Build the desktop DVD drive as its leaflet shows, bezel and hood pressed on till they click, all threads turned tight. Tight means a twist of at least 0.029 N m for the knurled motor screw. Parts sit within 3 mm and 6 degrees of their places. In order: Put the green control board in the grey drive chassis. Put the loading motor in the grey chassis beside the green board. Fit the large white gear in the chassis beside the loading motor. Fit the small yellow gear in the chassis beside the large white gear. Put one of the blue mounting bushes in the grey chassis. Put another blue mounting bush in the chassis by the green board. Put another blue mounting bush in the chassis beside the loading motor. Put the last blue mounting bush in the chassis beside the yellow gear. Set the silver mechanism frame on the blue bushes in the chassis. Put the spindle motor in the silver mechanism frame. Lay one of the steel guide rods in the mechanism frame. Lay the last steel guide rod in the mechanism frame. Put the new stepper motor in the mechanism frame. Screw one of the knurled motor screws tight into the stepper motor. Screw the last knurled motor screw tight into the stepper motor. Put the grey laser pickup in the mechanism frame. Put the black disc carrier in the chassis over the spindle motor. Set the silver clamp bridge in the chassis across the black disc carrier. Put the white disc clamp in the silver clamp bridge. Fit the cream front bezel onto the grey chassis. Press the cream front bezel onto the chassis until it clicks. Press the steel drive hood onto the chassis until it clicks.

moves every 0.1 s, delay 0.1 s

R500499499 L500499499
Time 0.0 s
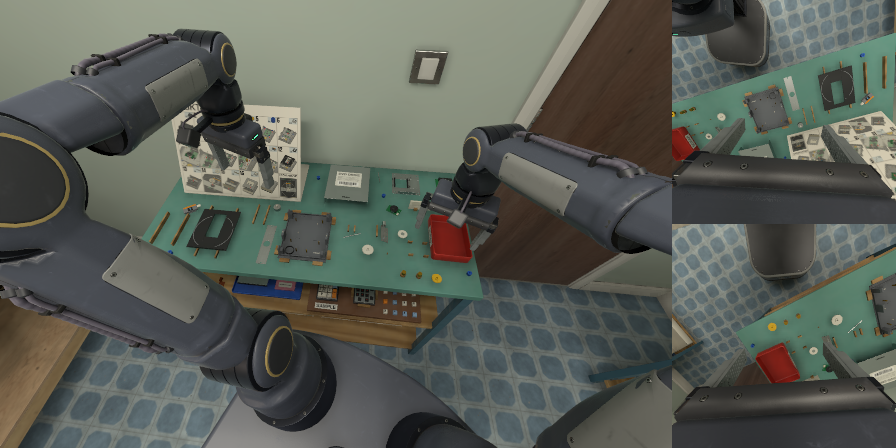C554 R559625331500600500412500548110e570538259 L452603356500600500412500548110e437534280 E528554

B500502504
B501506513
B503513526
R499500499 L499500499 B504519540
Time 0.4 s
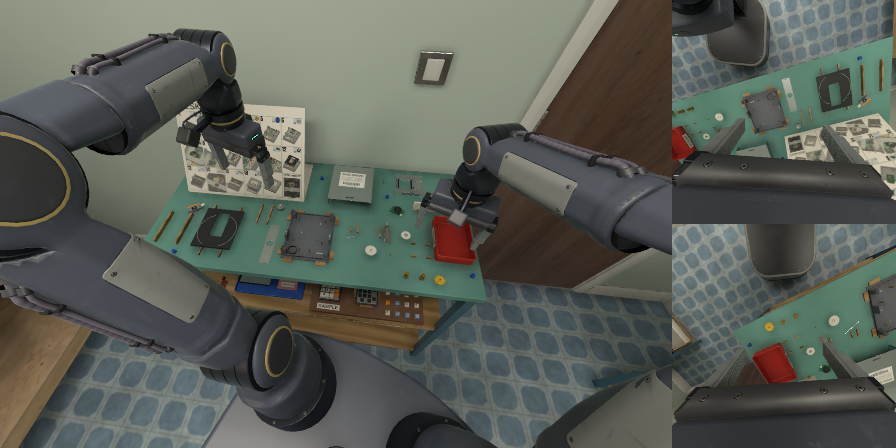C554 R558625331500600500412500548110e569538259 L451603357500600500412500548110e437534281 E528554

B504526553
B504530562
B505534571
B506537576
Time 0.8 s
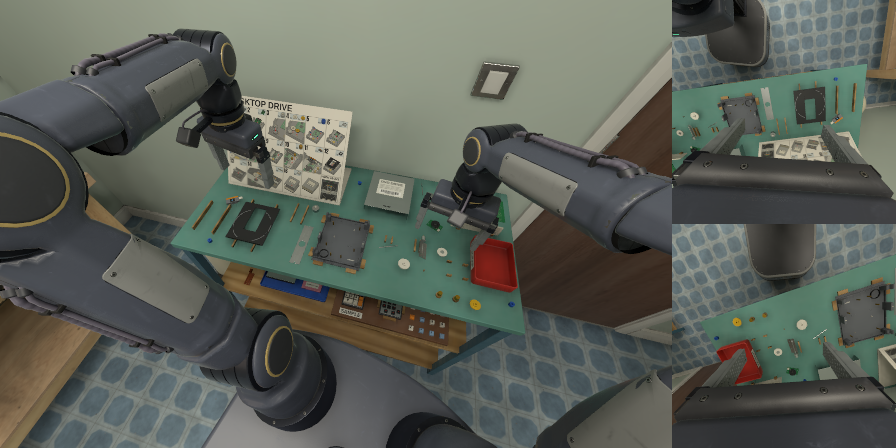C554 R559625331500600500412500548110e571538256 L451603356500600500412500548110e440534281 E528554

B506538579
B505538579
B505538579
B505536573
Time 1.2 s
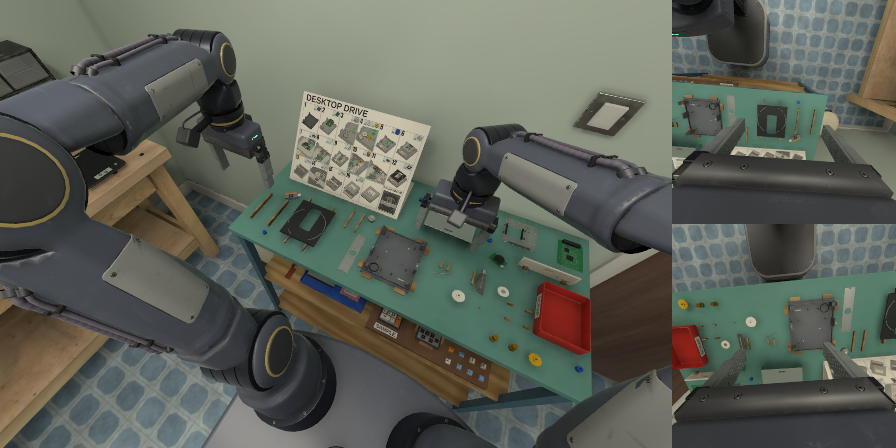C554 R559625331500600500412500548110e569538259 L451603356500600500412500548110e437534280 E528554

B505532566
B504527557
B504521544
B503515532
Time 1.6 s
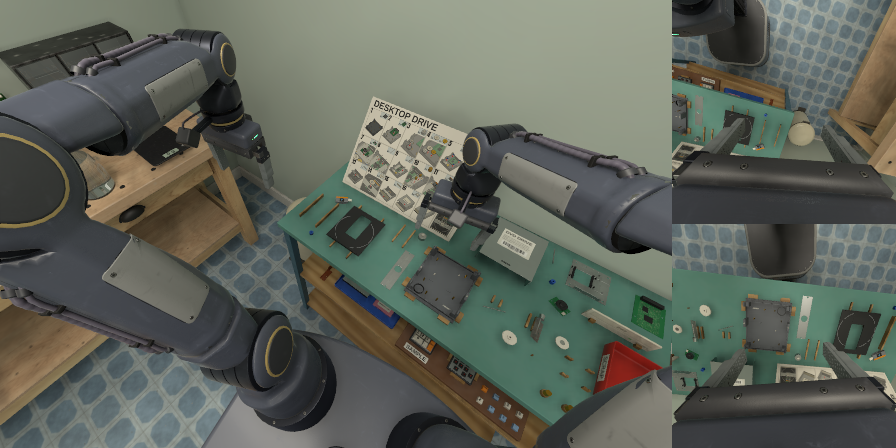C554 R559625331500600499412501548110e571538256 L452603356500600500412500548110e439533280 E528554

B502509519
hold
hold
hold
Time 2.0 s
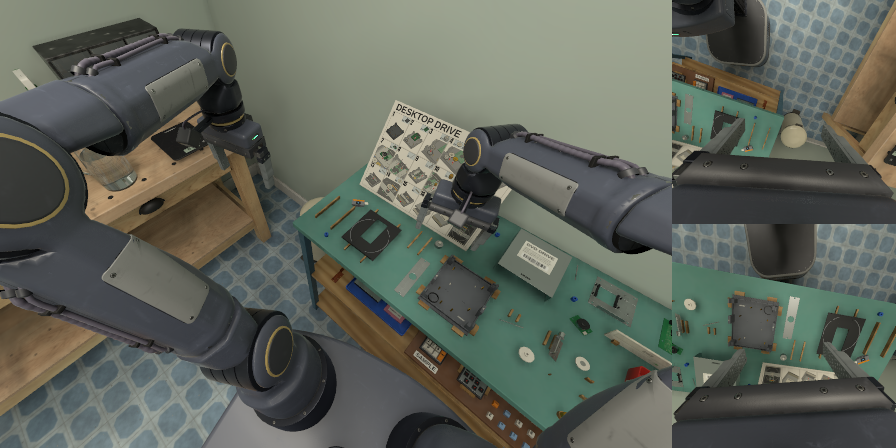C554 R559625331500600500412500548110e570538258 L452603356500600500412500548110e438534280 E528554

hold
hold
E493500
E472501
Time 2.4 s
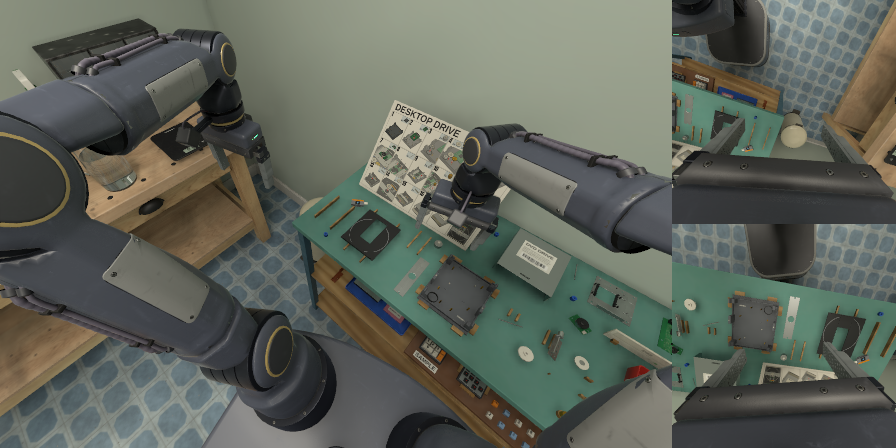C554 R558625331500600500412500547110e569538259 L451603356500600500412500548110e437534280 E528554

E439501
E405502
E383502
E376502
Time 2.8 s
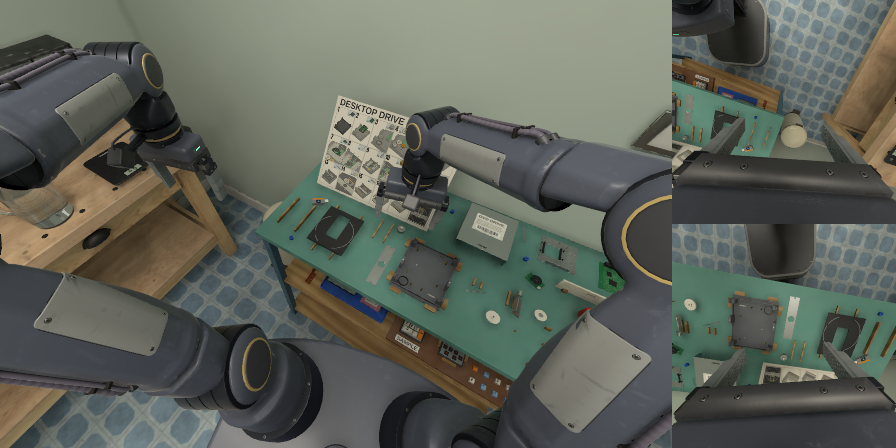C554 R524625345500600500402500518110e557538280 L414603336500600500402500518110e425533259 E510554

E388502
E416502
hold
hold
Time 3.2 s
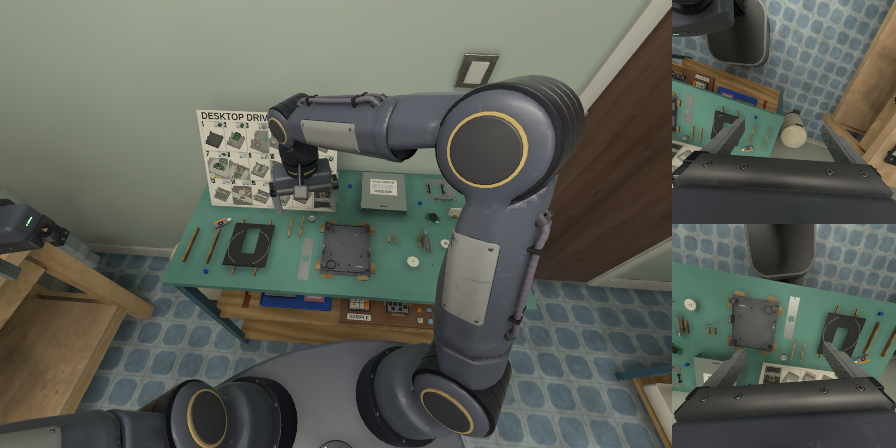C555 R479625347500600500402500480110e534538298 L381603297500600500402500480110e419533229 E488554

hold
hold
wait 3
R507501503501500500460
R514503507501501500460
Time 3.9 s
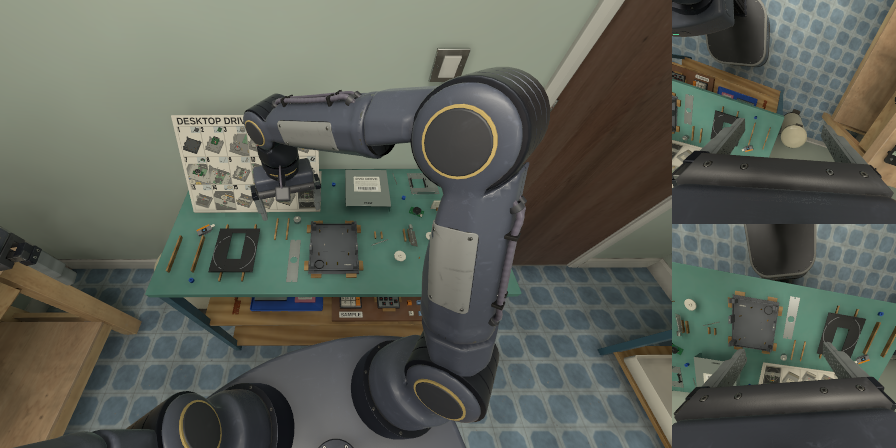C555 R474625346500600500403500475110e531537300 L378603291500600500403500476110e419533226 E485554

R522506512502501501460
R528509515502501501500
R536511520503502501460
R542513524504503501464
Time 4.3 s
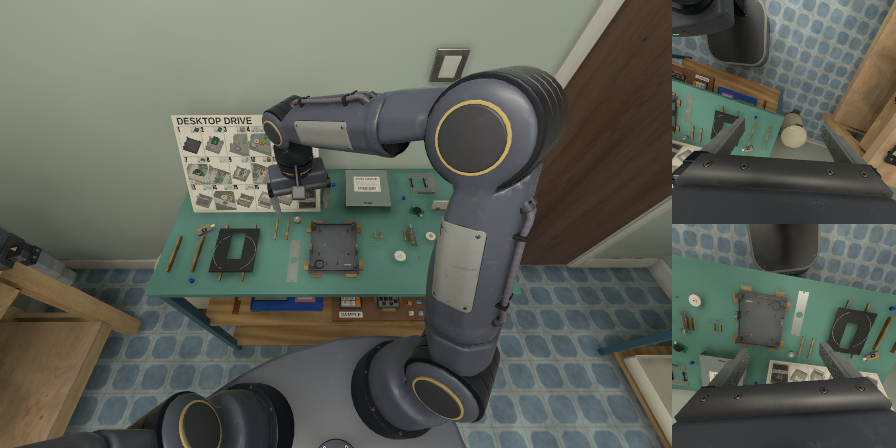C555 R483628351499600502403500477086e536537300 L378603291500600500403500476110e419533226 E485554

R546514526505503501500
R547515527505502501500
R547514527504502501500
R548514528504502501500
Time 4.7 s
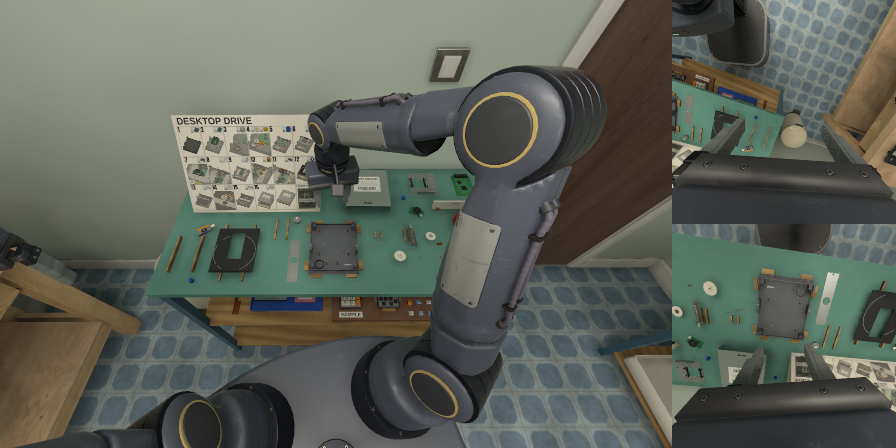C555 R499633361498600508402500480057e542537301 L378603291500600500403500476110e419533226 E485554

R547515527504503500500
R547515526505503500500
R547515527505502501500 L501499499
R548515527505502501500
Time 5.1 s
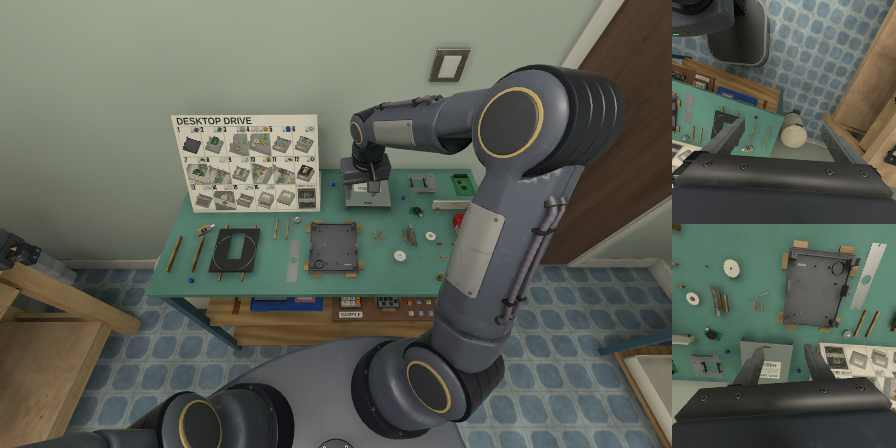C555 R521640373498599515401500484057e550540305 L378603291500600500403500476110e419533226 E485554

R547514527505503500500
R546514527505503500500
R547514527504503501500
R548515527504502501500
